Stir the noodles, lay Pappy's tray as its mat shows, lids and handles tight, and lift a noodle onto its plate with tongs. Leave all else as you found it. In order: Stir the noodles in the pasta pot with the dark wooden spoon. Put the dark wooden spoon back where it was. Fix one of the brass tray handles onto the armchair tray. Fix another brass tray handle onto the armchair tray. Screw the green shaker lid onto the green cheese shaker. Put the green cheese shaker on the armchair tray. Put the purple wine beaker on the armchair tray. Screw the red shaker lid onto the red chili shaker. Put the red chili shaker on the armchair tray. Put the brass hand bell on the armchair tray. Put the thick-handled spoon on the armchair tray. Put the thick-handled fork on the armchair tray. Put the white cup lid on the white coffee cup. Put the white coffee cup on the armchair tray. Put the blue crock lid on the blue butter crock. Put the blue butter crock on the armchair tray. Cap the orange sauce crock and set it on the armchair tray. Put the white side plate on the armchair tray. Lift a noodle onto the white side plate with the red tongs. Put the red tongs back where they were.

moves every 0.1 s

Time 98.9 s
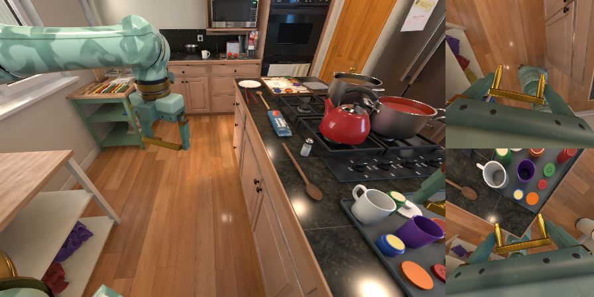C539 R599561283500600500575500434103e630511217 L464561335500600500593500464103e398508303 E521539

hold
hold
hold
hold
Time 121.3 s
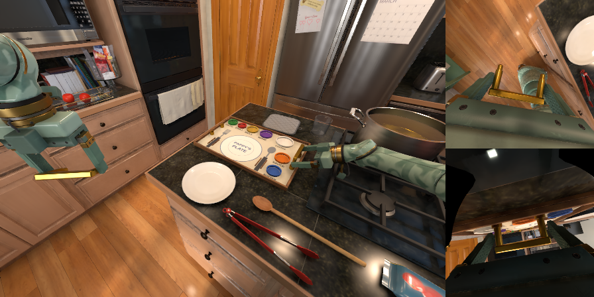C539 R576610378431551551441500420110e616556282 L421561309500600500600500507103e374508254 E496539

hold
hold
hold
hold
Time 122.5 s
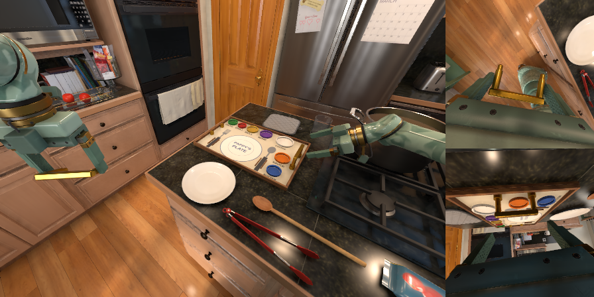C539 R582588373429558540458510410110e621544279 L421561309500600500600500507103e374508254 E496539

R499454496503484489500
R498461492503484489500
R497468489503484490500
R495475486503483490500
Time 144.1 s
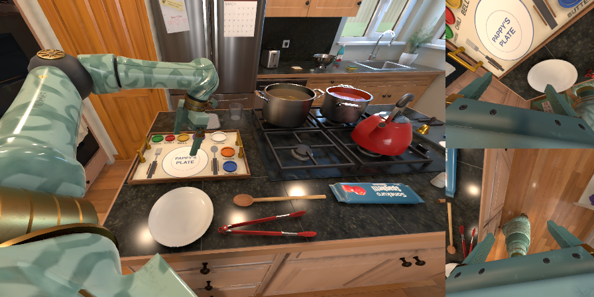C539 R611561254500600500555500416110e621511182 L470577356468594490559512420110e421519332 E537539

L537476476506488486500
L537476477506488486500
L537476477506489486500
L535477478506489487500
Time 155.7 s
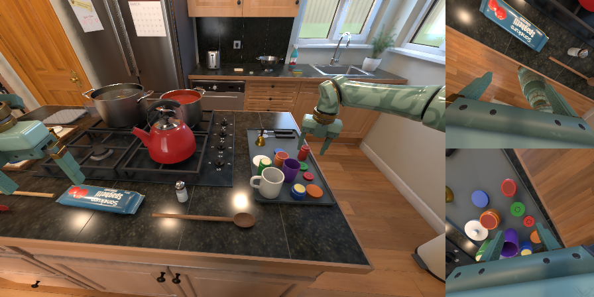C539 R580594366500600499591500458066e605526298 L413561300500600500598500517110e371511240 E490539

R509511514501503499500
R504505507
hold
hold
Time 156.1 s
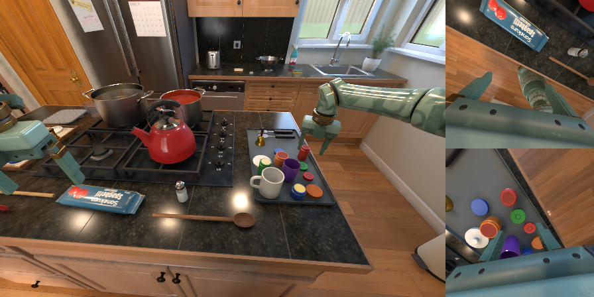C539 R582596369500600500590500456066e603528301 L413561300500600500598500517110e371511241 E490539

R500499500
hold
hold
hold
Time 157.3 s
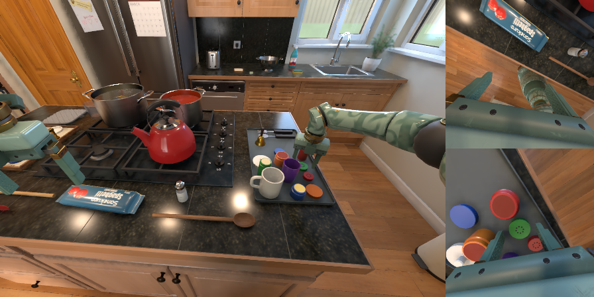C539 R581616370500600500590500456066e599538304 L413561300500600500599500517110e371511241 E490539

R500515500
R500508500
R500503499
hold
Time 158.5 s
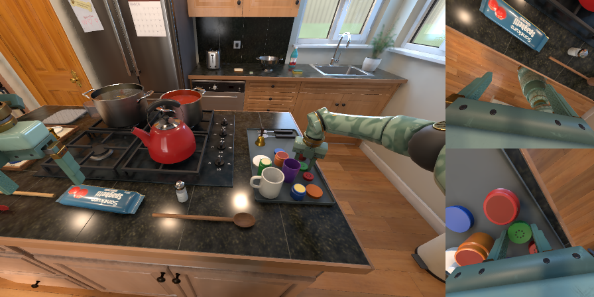C539 R581619370500600500590500456046e599541304 L413561300500600500598500517110e371511241 E490539

hold
hold
hold
R500489500
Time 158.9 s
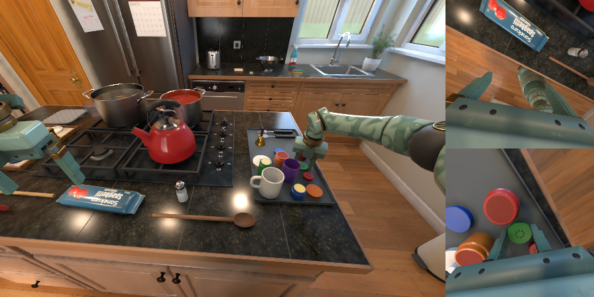C539 R581619370500600500590500456046e599541304 L413561300500600500599500517110e371511241 E490539

R500478500
R500465500
R499457500
R492454499
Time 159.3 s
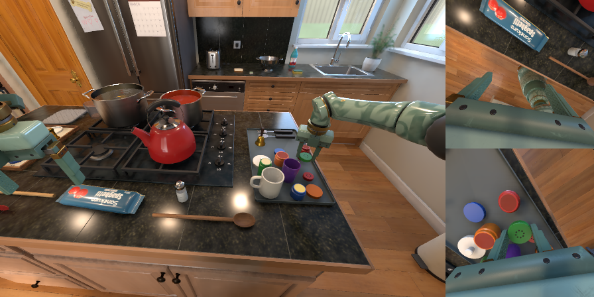C539 R581606371500600500590500456046e601534303 L413561300500600500598500517110e371511241 E490539

R483457498
R469468497
R456480496
R450491495
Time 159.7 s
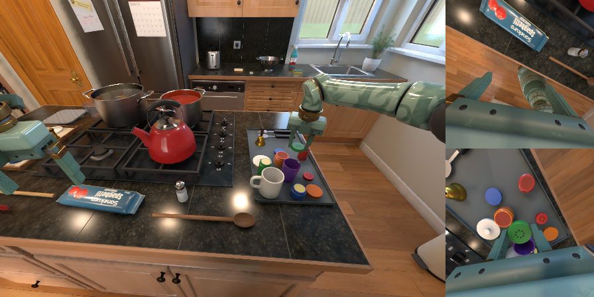C539 R567592369501600500590499456046e598526304 L413561300500600500598500517110e371511241 E490539

R449498494
R452501495
R457501495
R468500496
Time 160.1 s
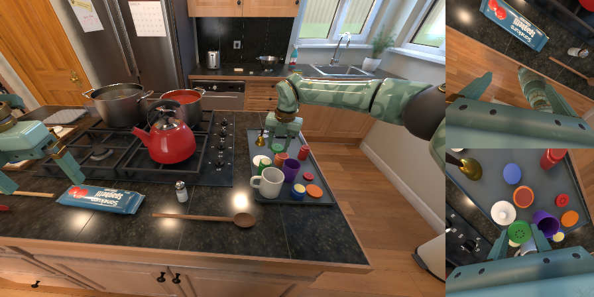C539 R548592367501600500590499456046e589526308 L413561300500600500598500517110e371511241 E490539

R479500498
R490499499
hold
hold
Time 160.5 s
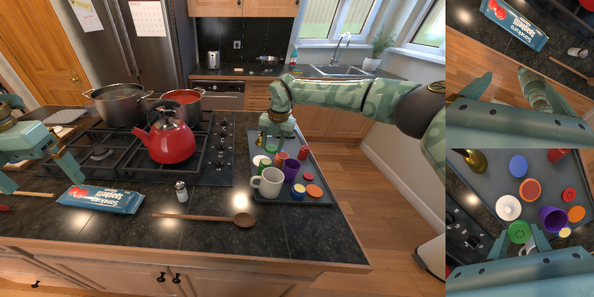C539 R544592367501600500590499456046e586526309 L413561300500600500599500517110e371511241 E490539

hold
hold
hold
hold
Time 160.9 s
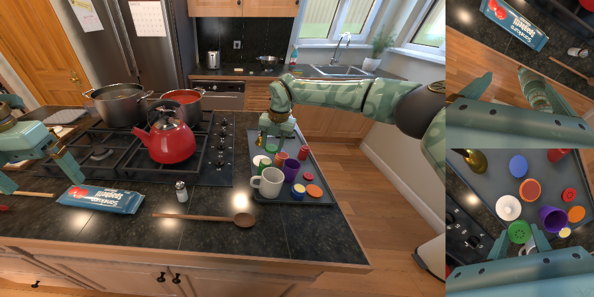C539 R544592367500600500590499456046e586526309 L413561300500600500598500517110e371511241 E490539

R494504491
R489508483
R488513481
R490515484
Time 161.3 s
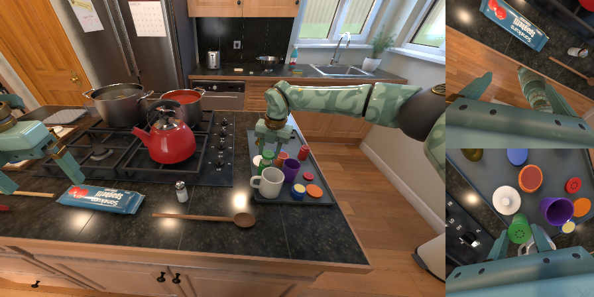C539 R540596361501600500590499456046e588527309 L413561300500600500598500517110e371511241 E490539

R494514490500500501500
R498512496
R500509499
R500507500
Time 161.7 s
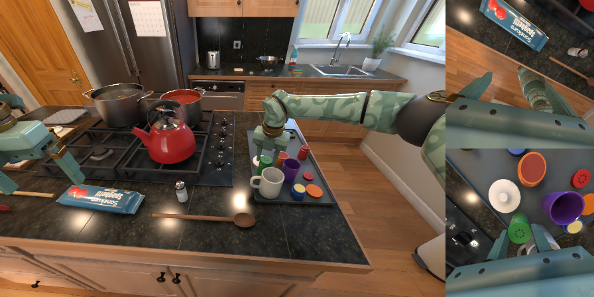C539 R539601359500600500590500456046e588529309 L413561300500600500598500517110e371511241 E490539

R500504500
hold
hold
hold
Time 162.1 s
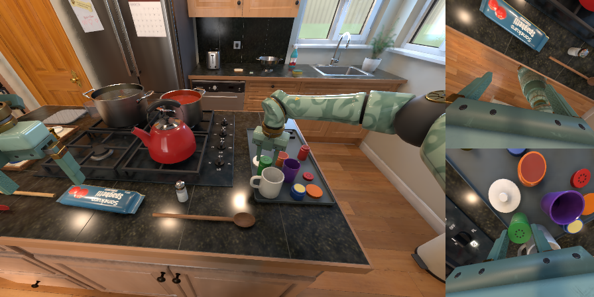C539 R539601359500600500590500456046e588530309 L413561300500600500599500517110e371511241 E490539

R501504501500521500500
R501504501500542500500
R501504500500552500500e500501500
R502504500501552500500e501502500
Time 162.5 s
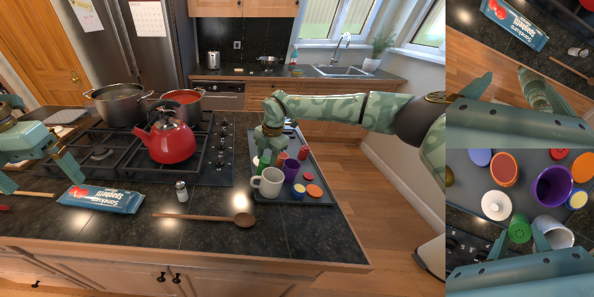C539 R539601359500600500552500415046e588530309 L413561300500600500598500517110e371511241 E490539

R502504500501552500500
R502503499500553500500
R501503499500553500500
R501503499500553500500
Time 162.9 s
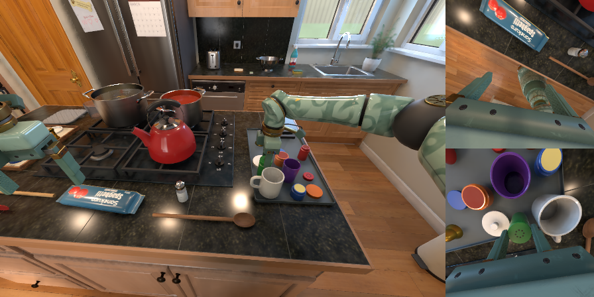C539 R539601359500600500489500401046e589531309 L413561300500600500598500517110e371511241 E490539

R501503499500553500500
R501503499500553500500
R501503499500553500500
R500503499501553500500
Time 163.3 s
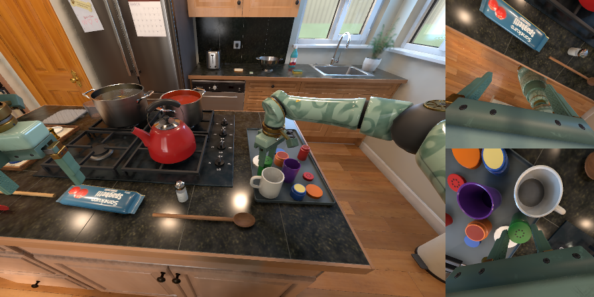C539 R539601359500600500418500443046e589534309 L413561300500600500598500517110e371511241 E490539

R500503499501553500500
R500503499500553500500
R500503500500553500500
R500503500500552500500
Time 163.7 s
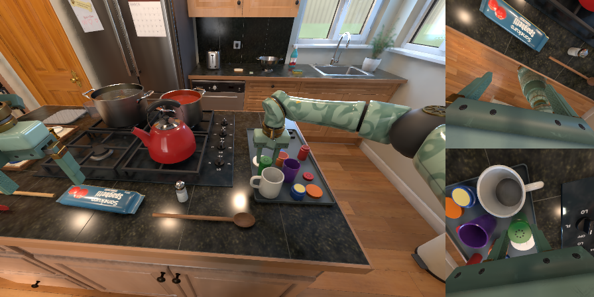C539 R539601359500600500401500514046e590536309 L413561300500600500598500517110e371511241 E490539

R500503499500552500500
R500503499500553500500
R500503500500553499500
R500503500500553499500
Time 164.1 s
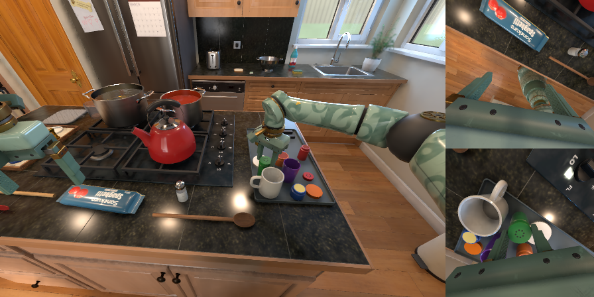C539 R539601359500600500430500572046e590539309 L413561300500600500598500517110e371511241 E490539

R500502500501553499500
R501502500501553500500
R501502500500553500500
R501502500500553500500
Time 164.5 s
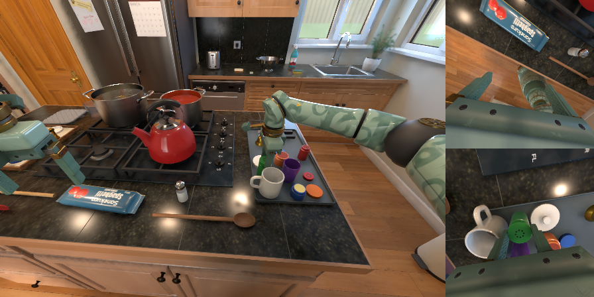C539 R539601359499600500508500600046e590542308 L413561300500600500598500517110e371511241 E490539

R501502499500552499500
R501502499500549500500
R501502499499532500500
R501502499499513500500
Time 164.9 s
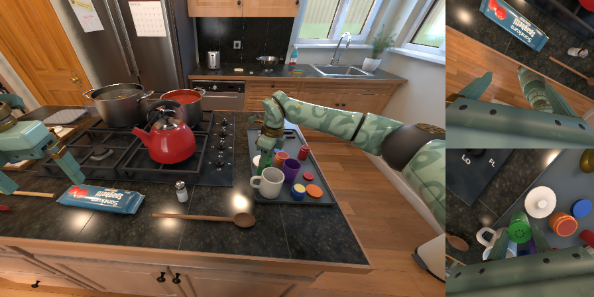C539 R539601360500600500559500581046e590544308 L413561300500600500598500517110e371511241 E490539

hold
hold
R501492499
R501481499
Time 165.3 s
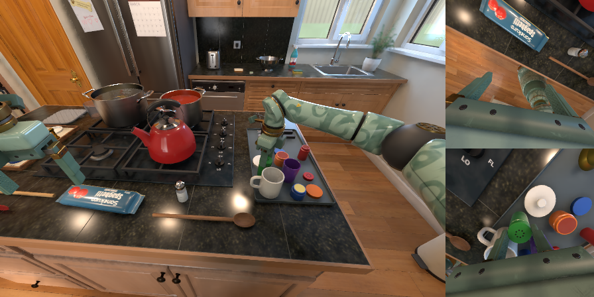C539 R539600359500600500560500580046e590544308 L413561300500600500599500517110e371511240 E490539

R500466500500496500500
R499457499500492500500
R499448500500488500500
R499443500500486500500
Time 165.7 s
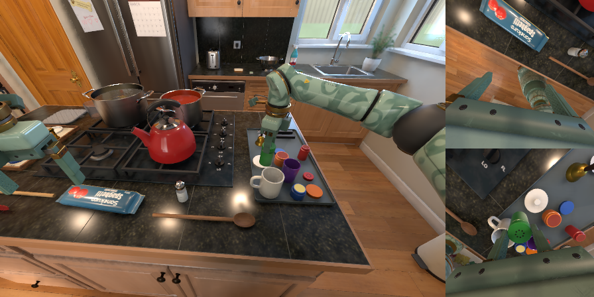C539 R539581359500600500549500587046e590534308 L413561300500600500598500517110e371511241 E490539

R497441499500485500500
R493443497500484500500
R481448493500482500500
R471456489500481500500
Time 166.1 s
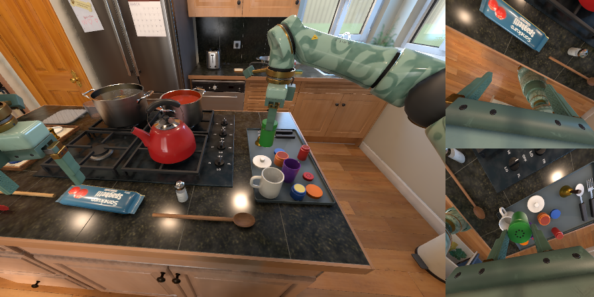C539 R535561358500600500529500596046e586520308 L413561300500600500598500517110e371511241 E490539

R460467485500480500500
R452475483500481500500 L501500500501500500466
R448481481500481500500 L506499503503503498500
R448484480500482500500 L511498507506506496500
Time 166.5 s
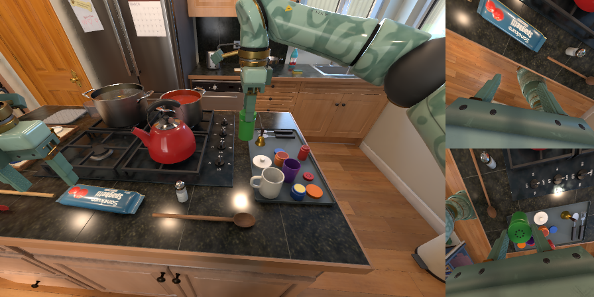C539 R514549350500600500498500600046e573512309 L414561301502600503599498514076e371511241 E490539

R449486481500482501500 L518498512509509495500
R453486482500484501500 L523498514512512494500
R464489486500488500500 L525497516513513493500
R476493491500488500500 L525497516513513492500
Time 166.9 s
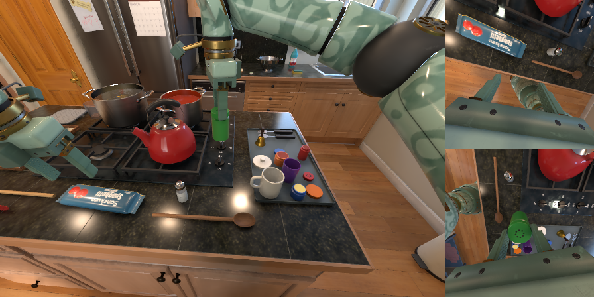C539 R496544343501600500477501597046e558507309 L424560308512598517599488496076e370514242 E490539

R489496496500475501500 L526497516513512492500
R497498498500459501500 L526496515513512492500
R501499500500450500500 L526496515513513492500
R501499499500449500500 L525496515514513492500
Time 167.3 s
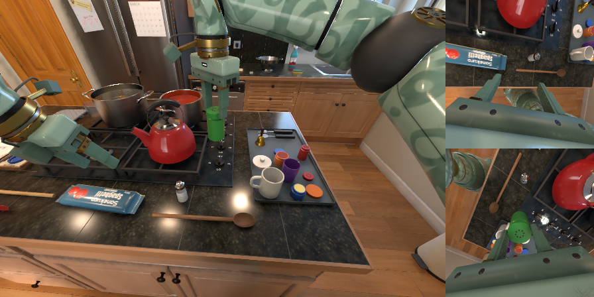C539 R494544343500600500427500568046e555505308 L435559314528591531595480475076e370518244 E490539

R500499499500448500500 L525496515514513492500
R501499500500448500500 L526496514513513493500
R501499500500448500500 L527496514513513493500
R501499500500449500500 L526496514513512492500
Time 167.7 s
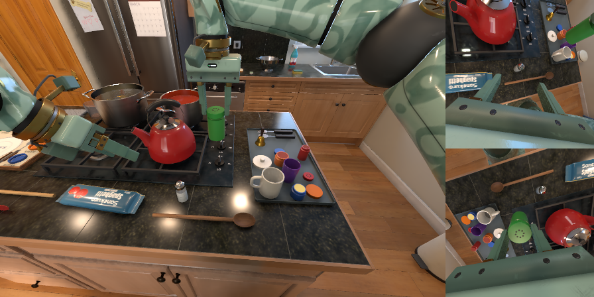C539 R495544343500600500400500499046e556503307 L446557320543581540586477454076e370522247 E490539

R500499499500448500500 L526495514513512492500
R500499499499448500500 L525495514513513492500
R500499499499448500500 L526496514513513492500
R500499500500449500500 L525496513513512492500
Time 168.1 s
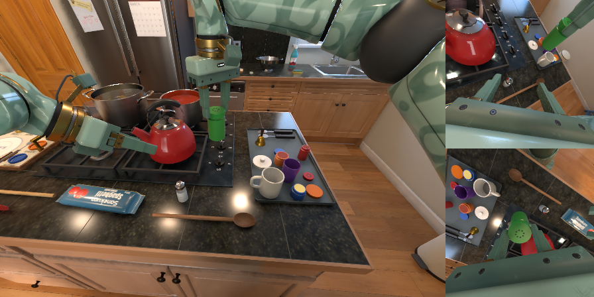C539 R495544343500600500421500438046e556501306 L455556325558569544574477437076e371528251 E490539

R500499499500449500500 L526495513513512493500
R501499499500448500500 L525495512513513493500e506513513
R501499499500448500500 L526495512513513492500e507514514
R501499500499448500500 L525495512513513492500
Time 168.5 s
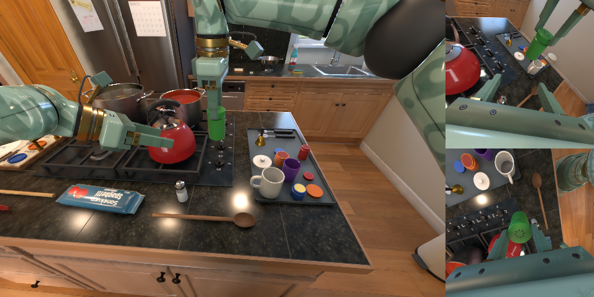C539 R495543343500600500494500400046e556500305 L467553331574551543557484419076e374533256 E490539

R500499500499448500500 L525495512513513492500
R500498499500448500500 L525495512513512493500
R500499499500448500500 L524495511513512493500
R500499499500448500500 L522495509512511493500
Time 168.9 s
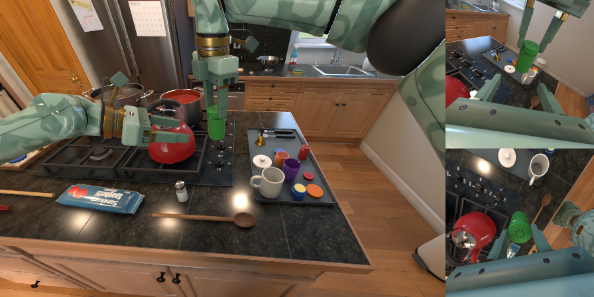C539 R495543343500600500564500423046e555499305 L477551336586536536540495409076e379542264 E490539

R500499499499448500500 L517497507509508495500
R500499499499448500500 L511498504506505497500
R500499499500448500500 L506498501503503498500
R500499499500452500500
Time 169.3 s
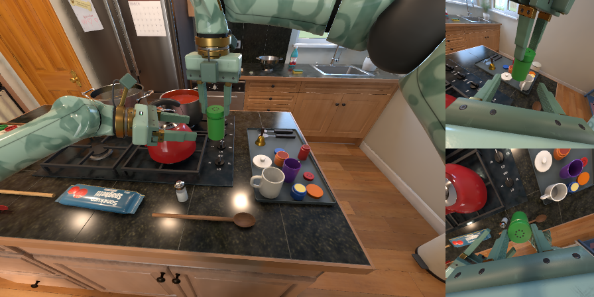C539 R494543343500600500599500487046e555498304 L481550338590529532534500406076e383549268 E490539

R501498500500469500500
hold
R500499499
hold
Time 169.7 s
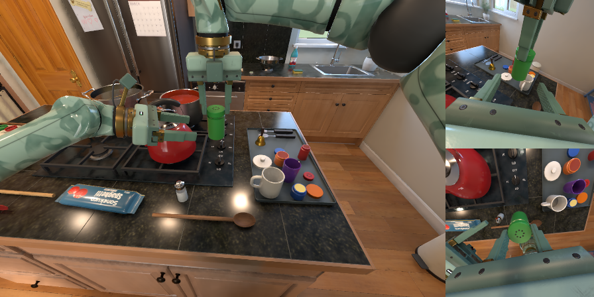C539 R495543343500600500600500505046e555497304 L481550338590529532534500406076e383549268 E490539

hold
hold
R500499499500499500500
L500499498
